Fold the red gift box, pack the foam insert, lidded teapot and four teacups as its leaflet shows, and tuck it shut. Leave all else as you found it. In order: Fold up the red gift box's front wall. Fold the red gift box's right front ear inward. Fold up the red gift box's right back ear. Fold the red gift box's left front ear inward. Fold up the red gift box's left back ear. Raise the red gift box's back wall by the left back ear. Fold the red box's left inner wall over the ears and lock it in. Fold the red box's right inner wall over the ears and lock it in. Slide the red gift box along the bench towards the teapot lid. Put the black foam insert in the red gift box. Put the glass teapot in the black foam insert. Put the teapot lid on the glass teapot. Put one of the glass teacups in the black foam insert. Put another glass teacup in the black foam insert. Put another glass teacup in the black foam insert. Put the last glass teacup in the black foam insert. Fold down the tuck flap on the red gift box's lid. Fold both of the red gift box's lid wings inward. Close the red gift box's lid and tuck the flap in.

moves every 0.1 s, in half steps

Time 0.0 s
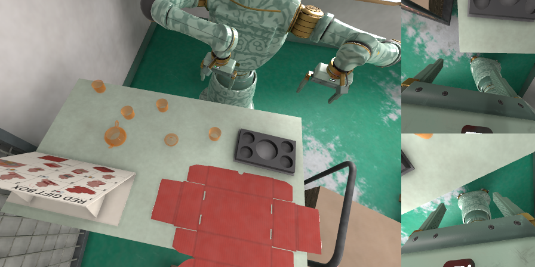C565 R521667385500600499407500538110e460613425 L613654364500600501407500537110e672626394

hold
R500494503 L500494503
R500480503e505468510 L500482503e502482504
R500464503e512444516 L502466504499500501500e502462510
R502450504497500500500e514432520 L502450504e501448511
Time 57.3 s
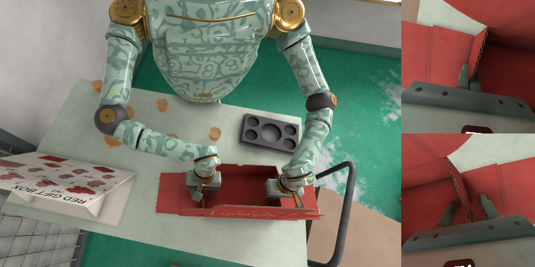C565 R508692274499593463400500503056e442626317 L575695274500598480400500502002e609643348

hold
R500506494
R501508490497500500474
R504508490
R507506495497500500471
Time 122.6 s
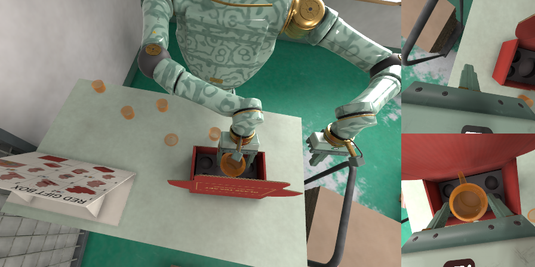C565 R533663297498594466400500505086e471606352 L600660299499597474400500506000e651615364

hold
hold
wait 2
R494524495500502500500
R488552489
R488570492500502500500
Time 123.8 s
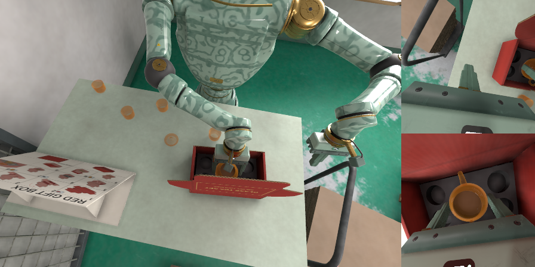C565 R531684295498594466400500507086e473619353 L600660299499597474400500506000e651615364

R501518501
hold
R499498501
hold
hold
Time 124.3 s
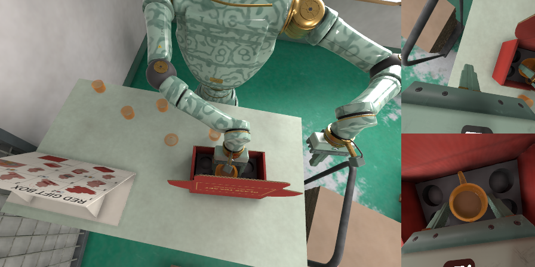C565 R531687295498594466400500507086e473620354 L600660299499597474400500506000e651615364

hold
R500502500
R500504500
hold
R500502503500500500512
hold
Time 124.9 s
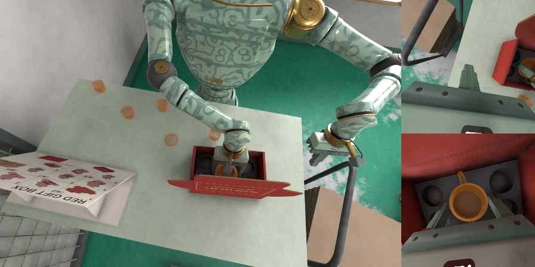C565 R531687295497594466400500507091e474621354 L600660299499597474400500506000e651615364

R499500501
hold
R500496500
R500484500
R501468501
R499444504
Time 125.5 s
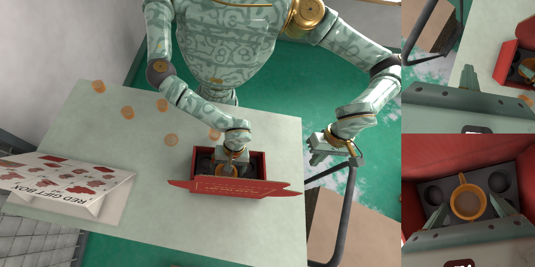C565 R531685295497594466400500507098e473619353 L600660299499597474400500506000e651615364

R500424506e485450492
R499412507
R495414512500500500487
R469440529
R438474546500500500472
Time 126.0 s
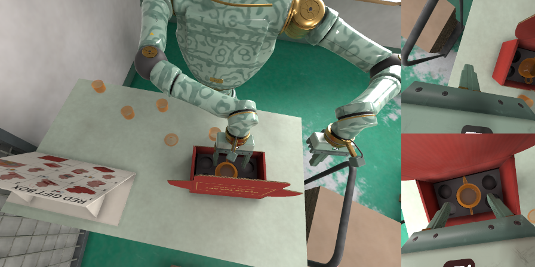C565 R529665298498594465400500506085e466606352 L600660299498597474400500506000e651615364

R413500559
R405514568503500500484
R402520571
R402520571501500501485
R402520571
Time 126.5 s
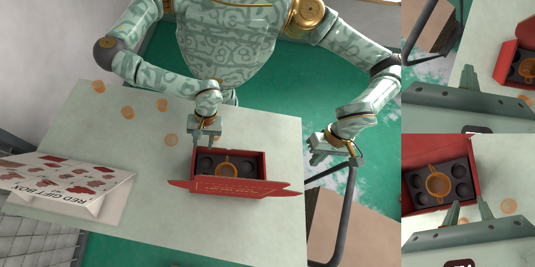C565 R507667313498594465400500506041e438605358 L600660299498597474400500506000e651615364

R402520571501500501493
R402522571
R405522568
R417532560
R435540549
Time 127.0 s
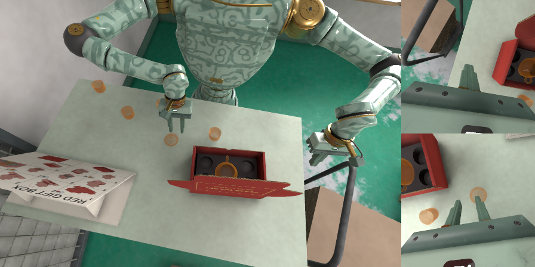C565 R481674332498594465400500506032e414608373 L599660299498597474400500506000e651615364

R462530531
hold
R499500501
hold
hold
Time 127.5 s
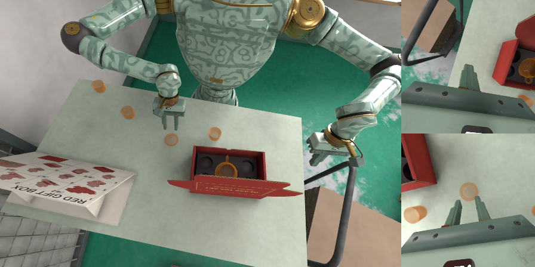C565 R476677336498594466400500506032e410610377 L600660299499597474400500506000e651615364

hold
hold
R497520492
R495542482
R496554480
R497552482
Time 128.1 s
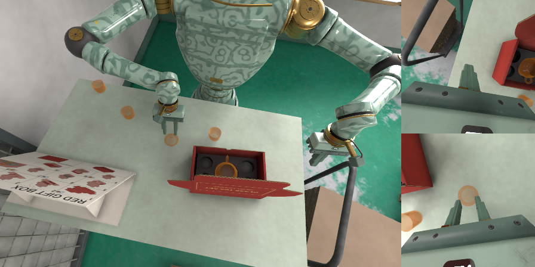C565 R475685333497594466400499506032e411615377 L599660299499597474400500506000e651615364

R499544483
R499532486
R498518493
R500506500499498499468
R501504501
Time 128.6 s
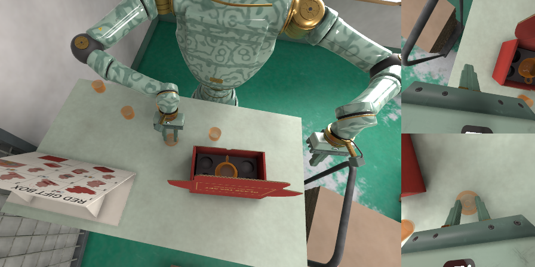C565 R475692330498594465400500505027e412619377 L600660299499597474400500506000e651615364

R499506501500500500500
R500506500
R500504500
R499492501
R499478501
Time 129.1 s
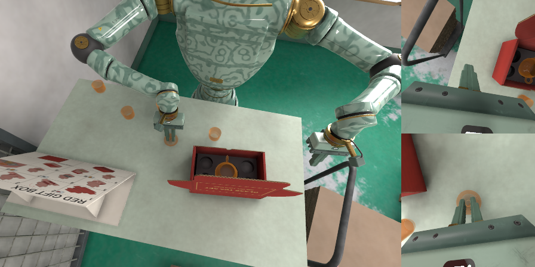C565 R475692330498594465400500505012e412619377 L600660299499597474400500506000e651615364

R500452500
R500436500
R501454501
R500482500
hold
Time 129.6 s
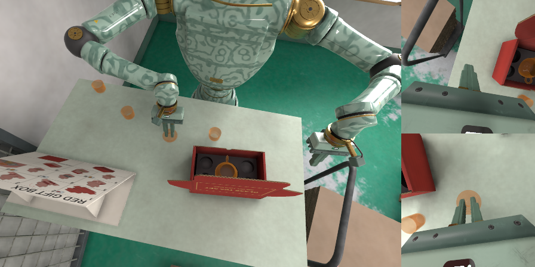C565 R475681330498594465400500506012e411613377 L600660299499597474400500506000e651615364

hold
R523470489
R547442474
R570436460
R585448449
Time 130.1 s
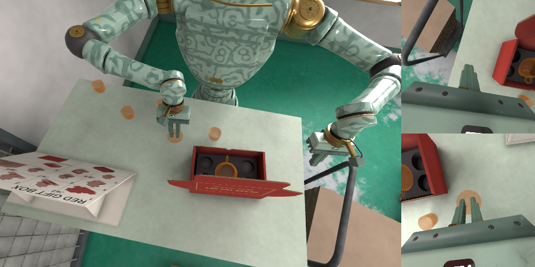C565 R483672325498594466400500506012e417608370 L600660299499597474400500506000e651615364

R594458442
R598466440
R601476440
R603486441
R604494440
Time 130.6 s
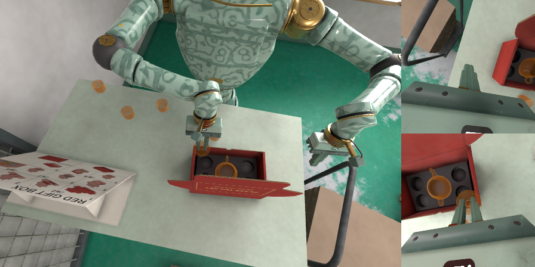C565 R509665309497594466400499506012e444603355 L600660299499597474400500506000e651615364

R601500440
R593504443
R581506451
R549506471
hold
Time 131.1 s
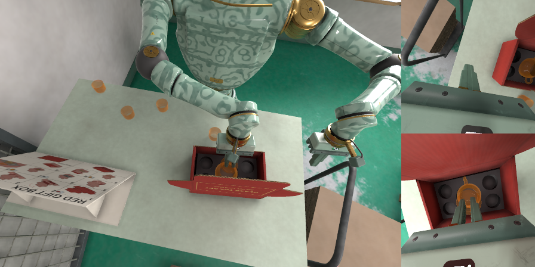C565 R531666297498594466400500506012e470607352 L600660299499597474400500506000e651615364

hold
hold
R500500500
hold
hold
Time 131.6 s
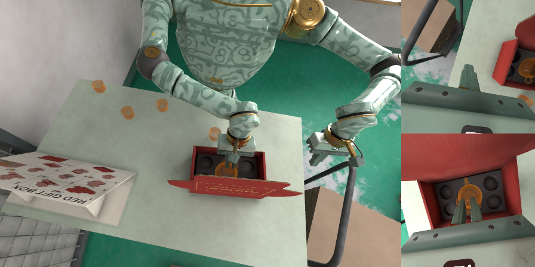C565 R531666296498594465400500506012e470607352 L600660299499597474400500506000e651615364

hold
hold
R500518494
R501540487
R501550487
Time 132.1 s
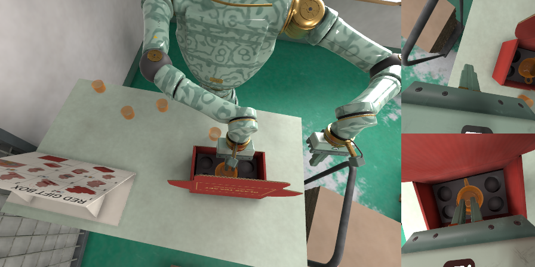C565 R531671294498594466400500506012e471610352 L600660299499597474400500506000e651615364

R499546492
R500536497
R501528501
R500514503
R499504501
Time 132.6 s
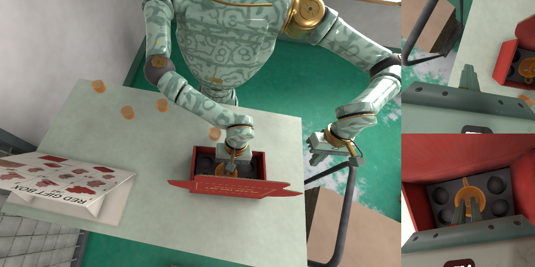C565 R531679294498594465400500506012e473615353 L600660299499597474400500506000e651615364

hold
hold
R499502504
R498500506
R499500507
R500502506
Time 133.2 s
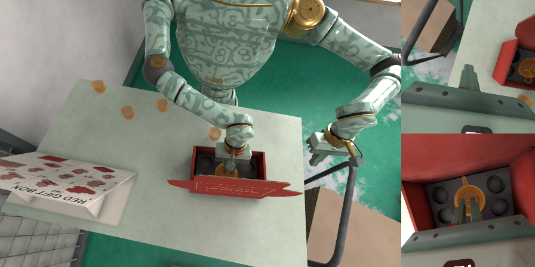C565 R531679294498594465400500506012e472615353 L600660299499597474400500506000e651615364

R499504504
R500506503
hold
hold
R499506501
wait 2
R499502501
R499498501
hold
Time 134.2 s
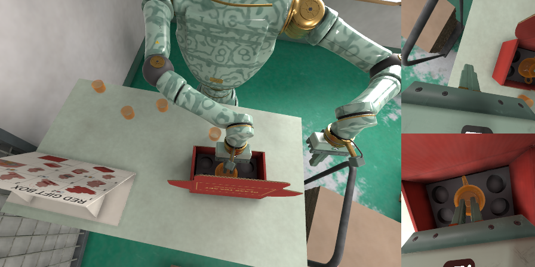C565 R531679295498594465400500506012e472615353 L600660299499597474400500506000e651615364

R499498501500500500516
hold
hold
R500498500
R500496500 L493500505500500500510
R500486503 L469504518
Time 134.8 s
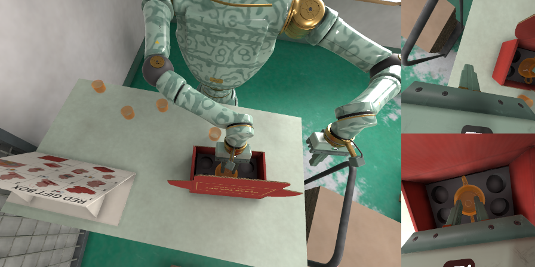C565 R531678295498594465400500506028e472615353 L599660299499597474400500506009e651615364

R500472503 L437508532501500501513
R499450507e493464496 L413510544503500500500
R495436514503498500503 L404512549503500500512
R468446530504490501500 L401512552503500500500
R435468547506480502504 L398514552504500501512
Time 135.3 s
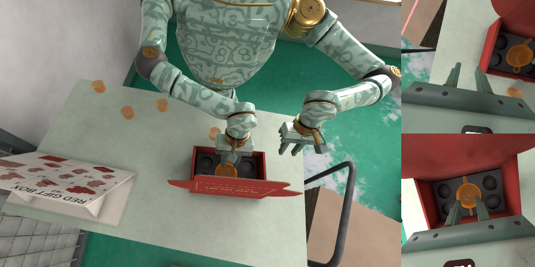C565 R529667298499594466400500503031e466607352 L578663310499597476400500506034e643620354

R407488560506472502500 L396514552506500500500
R398500567506470502504 L396512552504500498512
R395504570507470504500 L398512552503500500500
R395504570507468504504 L401512552504500501512e415516449
R395504570507468504500 L401512552e408514453
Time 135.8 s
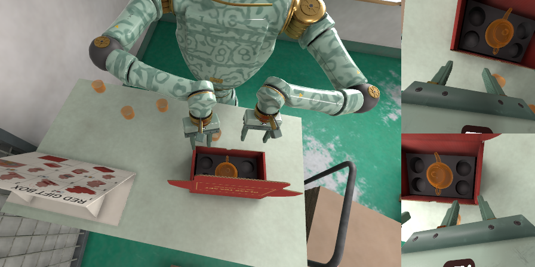C565 R503665315505595471403498476043e434606359 L551667323499598479400500505070e623623339

R394506572506468502504 L398512552e400508457
R394504572506468502500 L400512553503502500500e397504463
R395504570506468502504 L404514551504500501500e398506471
R395504570504468501500 L415526545504500501500e410516484
R397506572504468501504 L433534534e429526496
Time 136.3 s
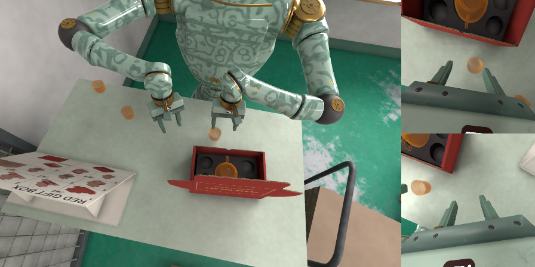C565 R475666333511597477414497449051e406609381 L526671336500598482400501505070e596625330

R397504572504468501500 L463524521
R395504570504468501504 L488508508
R397502569503468500500
R397504569503468500504
R395504570503468500500
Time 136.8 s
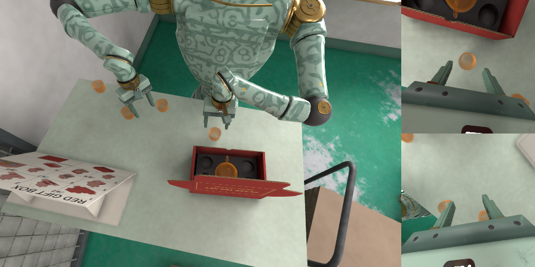C565 R448667351517597483432499426063e390609414 L521674339499598482400500506070e591628331

R395504570501468499504
R395504570501468499500
R394504569501470499503
R394504569501468499500
R395504567500468497500
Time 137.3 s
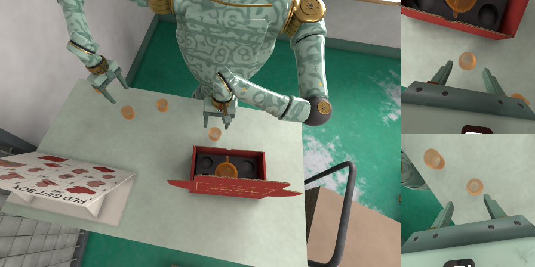C565 R420668369523597489456500410070e390604445 L521674339499598482400500506070e591628331

R395502567500468497500
R394502569500470497500e516494557
R397502569498470496500e516500549
R399506566498470496500
R410518559498472496500
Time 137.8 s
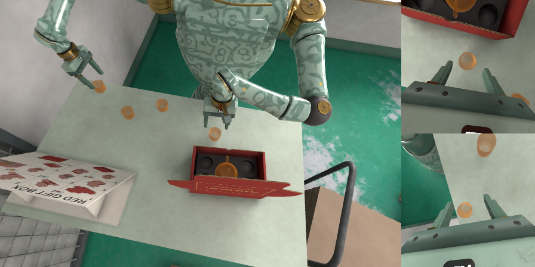C565 R393669387529596495483500401070e394602459 L521674339499598482400500506070e591628331

R429528547500476497500
R458522527500486500500
R485508511
R499500501
L501500501
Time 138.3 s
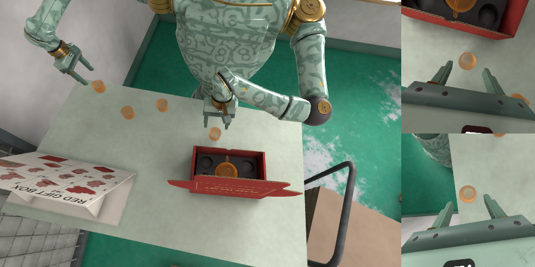C565 R383673393531595498494500400070e394602459 L521674338499598482400500506070e591628331

hold
hold
hold
R508520499 L501522499
R514542499 L501544496
R518554500 L501556493
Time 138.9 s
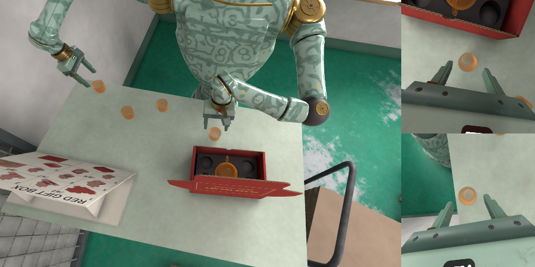C565 R385678393531595498494500400070e394602458 L521679338499598482400500506070e591632332

R520552499 L501554490
R517544499 L501546493e507544519
R513532501 L500534494
R507518501 L500520497
R503508500500500500460 L499508499500500500460
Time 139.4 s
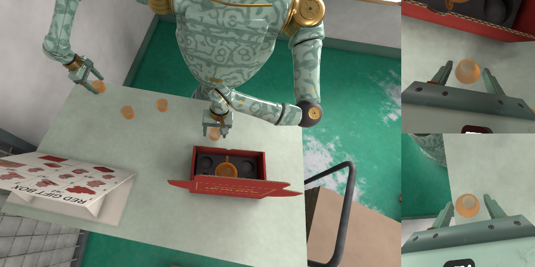C565 R388688393531595498494500400070e393603456 L521690336499598482400500506070e593641336

R500504500500500500460 L500502500500500500460
R500502500500500500460 L500502500500500500460
R500500503500500500490 L501500501499500501490
R500498503500500500490 L501498501500500500490
R500488503500500500490 L501488501500500500490
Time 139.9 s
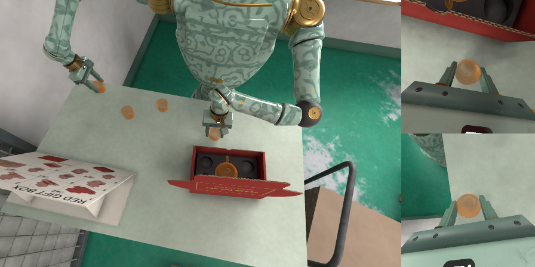C565 R388688393531595498494500400050e393604456 L521690336499598482400500506050e593641336

R500472500 L500472500
R500450500 L500450500
R500436500 L501438501
R501454501e505502515 L501456501
L501482501
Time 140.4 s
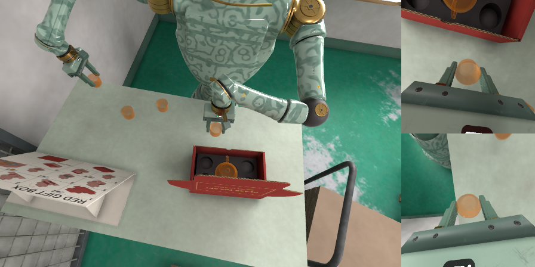C565 R388677393531595498494500400050e394602460 L521679336499598482400500506050e592632332

hold
hold
L516470476
L532440448e536464489
L551436425
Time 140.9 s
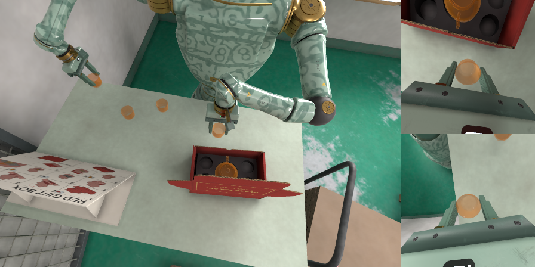C565 R388677393531595498494500400050e394603460 L524673331498598482400500506050e596628331

L559448408
L566458398
L567468397e549492511
L569482395e539506513
L569494395e529510512
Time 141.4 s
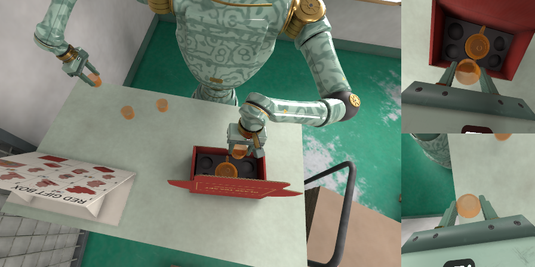C565 R388677393531595498494500400050e394603460 L541663305499599483400500506050e610624333

L563504401e519512512
L557508414e509512508
L534508450
L513502482
hold
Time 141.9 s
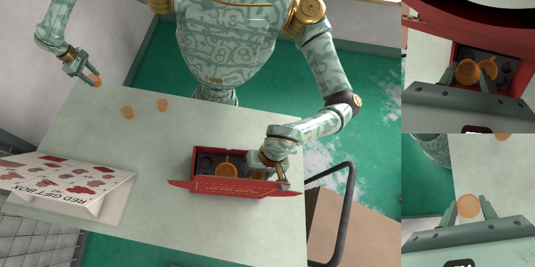C565 R388677393531595498494500400050e394603460 L552664288499598483400500506050e612626335

L499500501
hold
hold
hold
hold
hold
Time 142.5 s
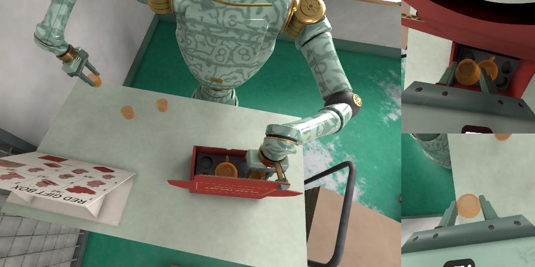C565 R388677393531595498494500400050e394603460 L552665288499598482400500506050e612626335

L498524496
L496552489
L496570489
L500572494
L500564500
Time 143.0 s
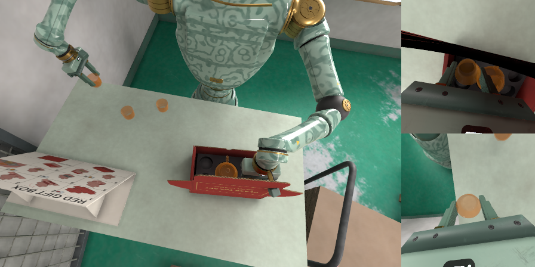C565 R388677393531595498494500400050e394603460 L551680286499599483400500506050e610633337

L499552501
L500542500
L501532501
L501518501
hold
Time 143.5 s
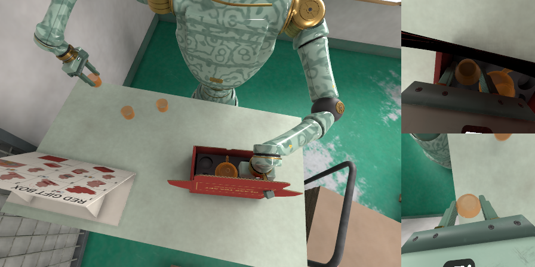C565 R388677393531595498494500400050e394603460 L551688286499598482400500506050e609638339

hold
hold
R528486477500510503500 L500502500
R559474451502522504500 L500504500
R579476434503528505500 L501504501
R587484425504532504500 L501502501500500500510
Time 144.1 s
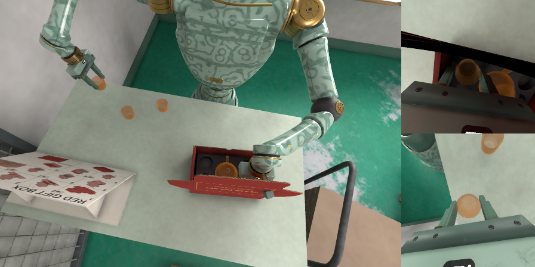C565 R398674384527596496481501402050e393603457 L551689286499598482400500506050e609639339

R592490423503534503500 L501502501500500500506
R592490423502534504500 L500498500
R593488425502534504500 L500484500
R593488422500534503500 L501468501
R593488422500534503500 L502446504
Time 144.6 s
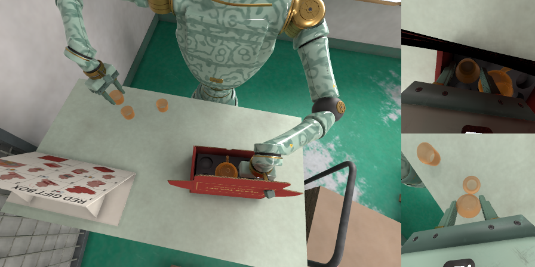C565 R423671364522597490452502412050e389606438 L551686286499598482400500506056e610637339

R592488423500534503500 L500426506
R592488423499534501500e509508388 L501416508
R590490422499534501500 L508414509500500500484
R590488422499536501500 L541432514
R592488423499536501500 L576454519497500500463
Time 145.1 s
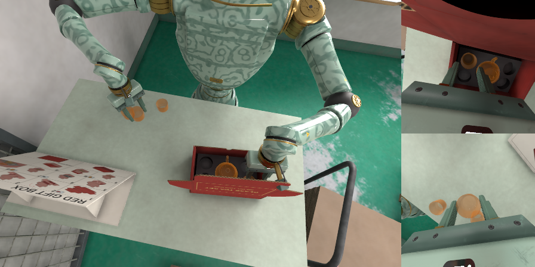C565 R447668343515598484428500431050e392608407 L554666288499598481400500506040e615627336

R592488423497534500500 L606472525494500500500e592490547
R592488423497534500500 L621482529494500500480
R590490422497534500500 L625488530496500499500
R591490421497534500500 L625488530496500499500
R591488421494534500500 L617488528494500500500
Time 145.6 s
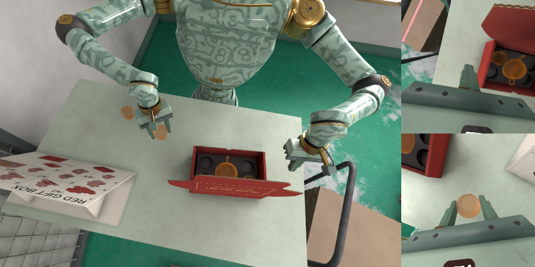C565 R472666322509597479410499457050e409607378 L585661295498597476400500506000e640623353

R590488422494536500500 L599490524
R589488421496536499500 L559492515
R589490421494534498500 L522496506
R587488419493534499500
R587488422491534498500 L500500500499500499500
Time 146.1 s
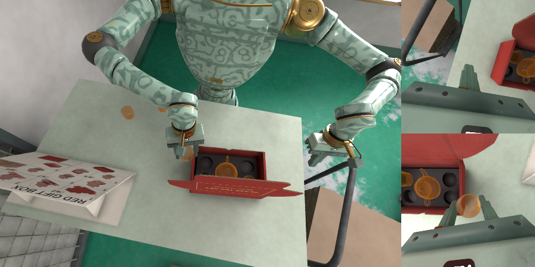C565 R496663301502596473401498487050e436604358 L598659298498597475400500506000e650618363

R582494428493530496500
R568500438494526498500
R539502462496516499500
hold
R496498499
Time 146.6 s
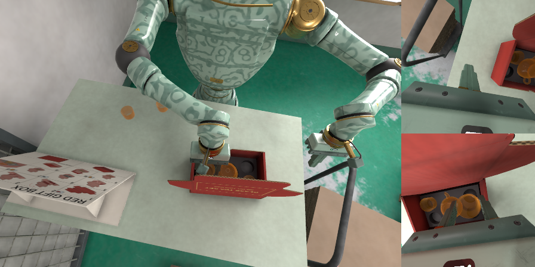C565 R511663289498595469400500505050e456604353 L598660298499597474400500506000e650618363

hold
hold
R500500500500502500500
hold
R499498501
